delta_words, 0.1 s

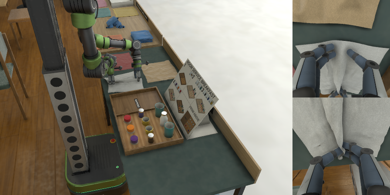R -257 1120 1546, 1 100 -1, 23 -2 -97, 0, tips 0 -3 141, 12 8 145, -12 7 144. L -69 1117 1595, 0 100 1, 23 1 -97, 29, tips 0 23 146, 12 -26 146, -12 -20 147. Base. Camera 1135, 0 63 77, 100 1 0

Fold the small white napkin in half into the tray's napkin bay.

R down 2 near 1 tipaway 0t500512494i500487494m500488494 L left 1 down 3 tipaway 0 close 7t500494500i500500500m500501500 B500500500
